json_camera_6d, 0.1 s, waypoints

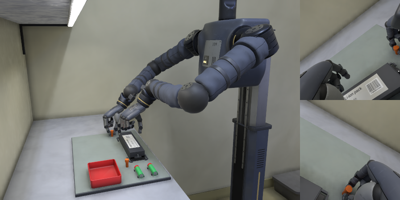R -186 159 1260, 3 100 3, -95 4 -31, 0, tips 15 37 125, 16 57 126, 7 44 67, -10 42 60, -21 40 54. L -87 139 1115, 0 95 30, 96 -8 26, 49, tips 15 -3 124, 15 -90 125, 6 -44 74, -10 -40 66, -22 -39 59. Base. Camera 477, -1 -97 -23
{"right": {"position": [-0.186, 0.159, 1.260], "rotation": [0.307, 0.017, -0.951, -0.951, 0.041, -0.306], "gripper": 0.000, "thumb": [0.015, 0.037, 0.125], "index": [0.016, 0.057, 0.126], "middle": [0.007, 0.044, 0.067], "ring": [-0.010, 0.042, 0.060], "little": [-0.021, 0.040, 0.054]}, "left": {"position": [-0.087, 0.139, 1.115], "rotation": [-0.275, -0.286, 0.918, 0.961, -0.082, 0.262], "gripper": 0.049, "thumb": [0.015, -0.003, 0.124], "index": [0.015, -0.090, 0.125], "middle": [0.006, -0.044, 0.074], "ring": [-0.010, -0.040, 0.066], "little": [-0.022, -0.039, 0.059]}, "base": [0.000, 0.000, 0.000]}

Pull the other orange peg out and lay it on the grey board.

{"right": {"position": [-0.187, 0.163, 1.262], "rotation": [0.306, 0.018, -0.952, -0.951, 0.045, -0.305], "gripper": 0.000, "thumb": [0.015, 0.035, 0.125], "index": [0.016, 0.059, 0.126], "middle": [0.007, 0.044, 0.067], "ring": [-0.011, 0.042, 0.059], "little": [-0.021, 0.040, 0.054]}, "left": {"position": [-0.085, 0.150, 1.109], "rotation": [-0.300, -0.229, 0.926, 0.954, -0.081, 0.289], "gripper": 0.048, "thumb": [0.015, -0.003, 0.124], "index": [0.015, -0.090, 0.125], "middle": [0.006, -0.044, 0.073], "ring": [-0.010, -0.041, 0.066], "little": [-0.021, -0.039, 0.058]}, "base": [0.000, 0.000, 0.001]}
